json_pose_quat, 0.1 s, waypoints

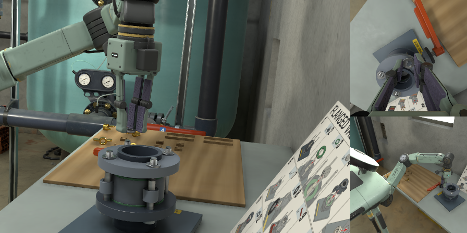R 673 -249 185, -1 1 -100, 67 74 0, 22. Base. Camera 827 -1082 376, -9 98 -20, 99 10 8
{"arm": {"position": [0.673, -0.249, 0.185], "rotation": [0.004, -0.358, -0.934, -0.002], "gripper": 0.022}, "base": [0.000, 0.000, 0.000]}

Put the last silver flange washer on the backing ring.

{"arm": {"position": [0.674, -0.260, 0.179], "rotation": [-0.001, -0.350, -0.937, 0.001], "gripper": 0.019}}
